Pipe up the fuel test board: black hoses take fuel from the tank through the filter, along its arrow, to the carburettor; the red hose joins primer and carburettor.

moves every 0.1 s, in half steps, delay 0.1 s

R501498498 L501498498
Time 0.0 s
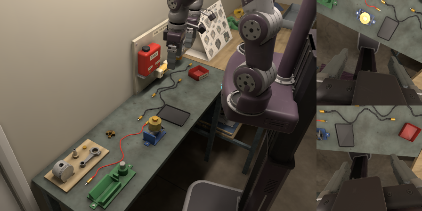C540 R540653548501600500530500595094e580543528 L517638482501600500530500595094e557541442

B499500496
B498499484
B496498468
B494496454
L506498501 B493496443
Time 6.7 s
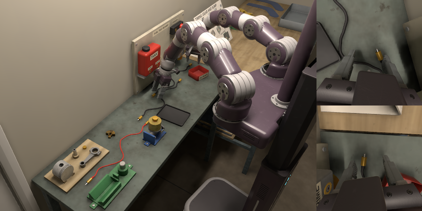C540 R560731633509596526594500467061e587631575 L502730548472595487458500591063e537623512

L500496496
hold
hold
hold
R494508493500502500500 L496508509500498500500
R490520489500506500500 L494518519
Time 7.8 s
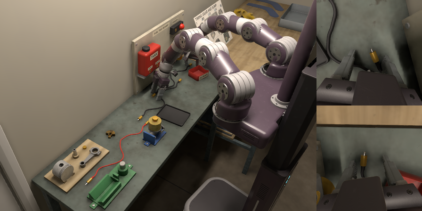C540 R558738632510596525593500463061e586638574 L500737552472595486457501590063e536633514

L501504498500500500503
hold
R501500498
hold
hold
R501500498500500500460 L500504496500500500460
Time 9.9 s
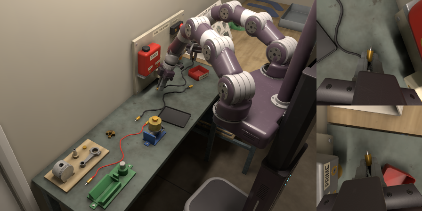C540 R559723630505596527598500481013e588621572 L508722553470595491469499595013e542617513

R503474493500466500500 L520482515498528499500
R503476493500464500500 L519486512501526498500
R504480491500464500500 L516488509503526499500
R502482490500464500500 L512488507500528500500
R500484491500464500500 L511490509500528500500
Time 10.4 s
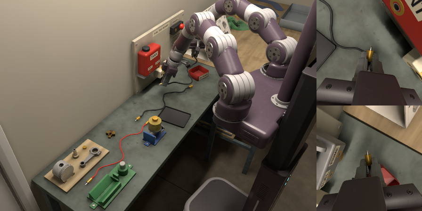C540 R560718629497596527599500511013e591614572 L512719556469595498492500600013e545613512

R500484491500464500500 L511494509500526500500
R501486494500464500500 L510494507500526500500
R501486494500464500500 L508494508500526500500
R499488493500464500500 L506496507500528500500
R499490493500464500500 L506498507500528500500
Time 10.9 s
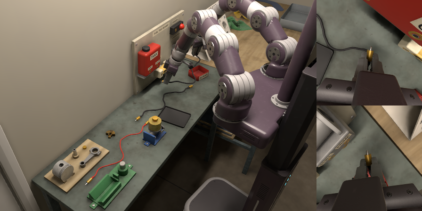C540 R560714628488596525590500544013e594610571 L514718559469595505517500599013e546611512

R498492495500464500500 L505498509501526498500
R495494496500464500500 L503498508501526498500
R493496495501462498500 L500500509500528500500
R493496495501464498500 L500502511502526501500
R492498499500468500500 L498504510502524501500
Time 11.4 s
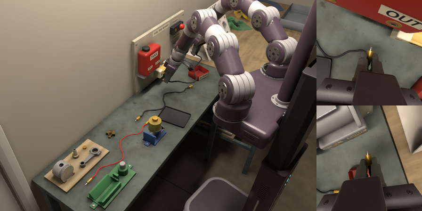C540 R558713627481596519570500572013e596609572 L515718563472595513542500591013e546610511

R492500499500472500500 L497504507500520500500
R494500499502480501500 L498502505500514500500
R496498498502488501500 L498500504500510500500
R499498497500494500500
hold
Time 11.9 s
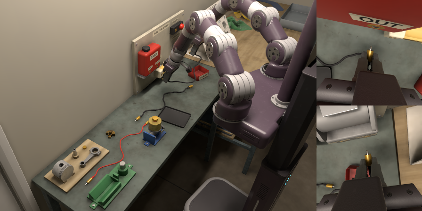C540 R557714627477596515555500584013e597611574 L514719565474595517554500584013e544611511

hold
hold
R491498490 L501498507
R479498482 L505498518
R470498474 L511500531
R463498469 L512500538
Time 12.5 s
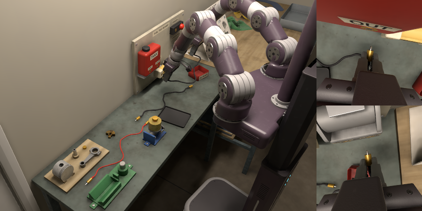C540 R555714626477596515555500584013e596611573 L515719567474595517554500584013e545613512

R469498471 L511500535
R475498478 L507500525
R481500489 L497500516
R483502499 L492502509
R485504504 L488504508
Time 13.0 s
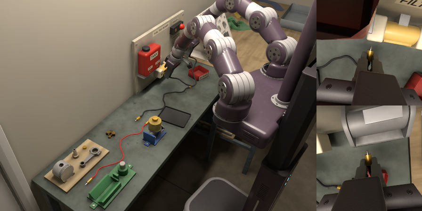C540 R547714621477596515555500584013e591611570 L517720576474595516555500584013e547619515

R487502505 L486502507
R489500504 L487500505
R489496506 L486498503
R480496511 L479498508
R473496517 L470498513
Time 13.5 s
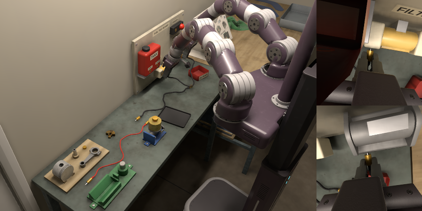C540 R544715622478596514555500584013e589615571 L515721578475595516555500584013e545622516

R467494520 L463498519
R463494525 L458498521
R464496523 L461496520
R471500520 L466496518
R489506504500500500500 L489506504499500497500 B500500500
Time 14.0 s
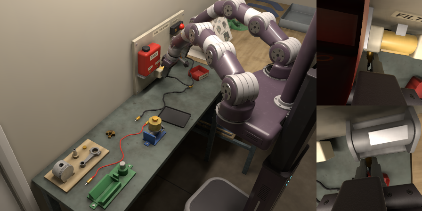C540 R543715623479597513555501584013e587619572 L514721579476596515555500583013e543627517

hold
hold
hold
hold
hold
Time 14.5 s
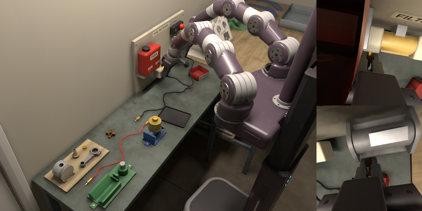C540 R542715623480597512555501584012e588618571 L513721579475596516555500584013e544625517

R489506504500500500517 L490506502498502495517
hold
hold
L491506500496500494500
L494506499
R507504494501500503500 L503506493
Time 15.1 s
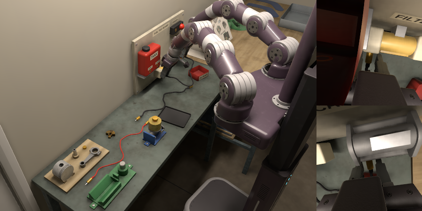C540 R542715623480597512555501584029e588619572 L513721579474595517554500584030e544625517

R519508486503500503500 L516510483496502494500
R522506484505500504500 L523508477
R523500482505500504500 L527498477
R517498486 L519496482
hold
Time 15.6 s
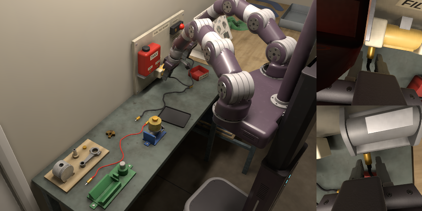C540 R545717621477596515555500584029e590614571 L517723577476596515555500584030e546622516

L499500497
hold
hold
hold
hold
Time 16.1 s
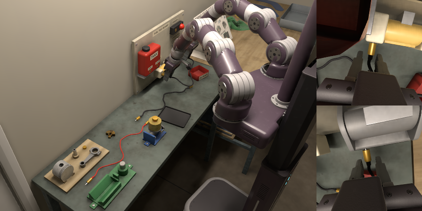C540 R546718621477596515555500584029e590614571 L517723576477596515555500583030e546622516

R502496496 L502496496
R502496496
hold
hold
R505494493 L503496493503498503500
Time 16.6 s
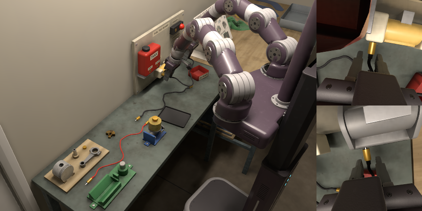C540 R546717621477596515555500584029e591613571 L518723576477596515555500583030e546621516

R508492491 L508494492505498504500
L507496494505500504500
hold
L502498496500500500500
hold
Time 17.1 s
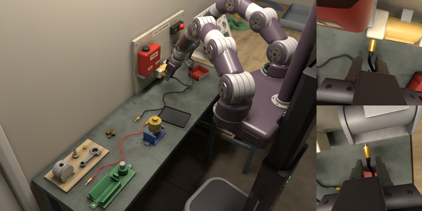C540 R548716620477596515555500584029e591612570 L518722575474595518554500584030e548619516

R502496496 L499498497
R502496496
R502496496500500500470 L502498496500500500470
hold
hold
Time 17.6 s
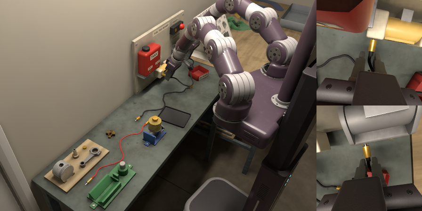C540 R548716620477596515555500584008e591612570 L519722575474595517554500584009e547619516

R499498497
R498498499 L496498498
R489494504 L488496503
R480490511 L478494510
R470488518 L469492517
R462490523505500504500 L463492521
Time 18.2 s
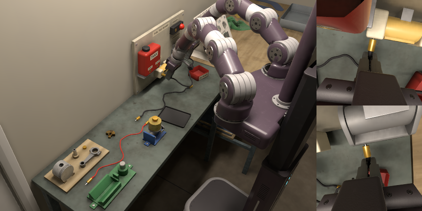C540 R548716620479597513555501584008e590615571 L518722575475596516555500584008e546622516

R460492526 L459494524
hold
R478498515 L477500514
R494502504 L492502503
R497502501 L496502500
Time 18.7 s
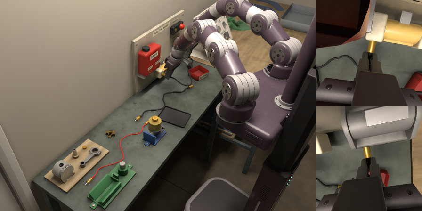C540 R547715620479597513554501584008e589616571 L518721576476596516555500583009e545623516

hold
hold
hold
R493498501502500501522 L491500500502498501521
hold
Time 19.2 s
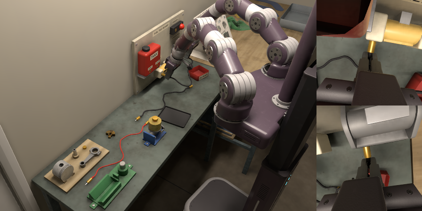C540 R546716620477596515555500584008e590613570 L518722576475595517555500584009e546621516

hold
hold
R509496495 L508494492
R513498490 L514496489
R511500490 L511498490
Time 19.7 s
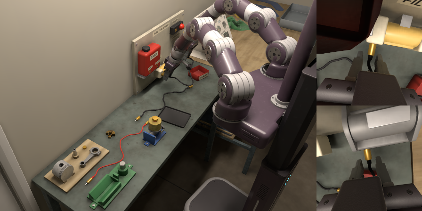C540 R546716620477596515555500584030e591612570 L517722576474595517554499584030e547620516

hold
L502500496
hold
hold
hold
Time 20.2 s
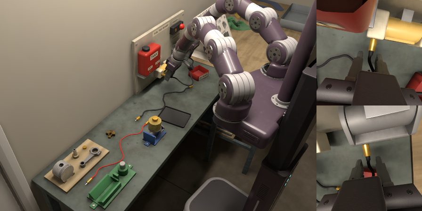C540 R547716620477596515555500584030e591612570 L518722575474595517554499584030e547619516

R502498496500500500470
hold
hold
hold
R498496499
R487494505
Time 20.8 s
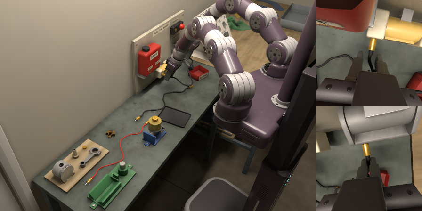C540 R548716620477596515555500584008e591612570 L519722575474595517554499584030e547619516

R475490513
R464490522
R458488527
R454490530
L492504503
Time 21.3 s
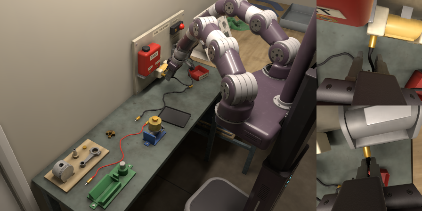C540 R547716620481597512555501584008e589616571 L520721574474595518554499584030e547620516

R476496516509500510500
R497498503
R500498500
R498498499
hold
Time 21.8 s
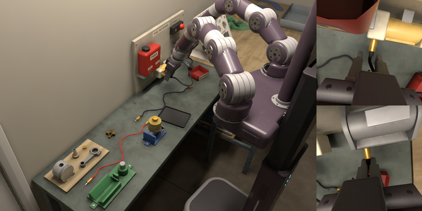C540 R546716621477596514555500584008e590613570 L518722575474595517554499584030e547620516

hold
R496498498502500501522
hold
hold
hold
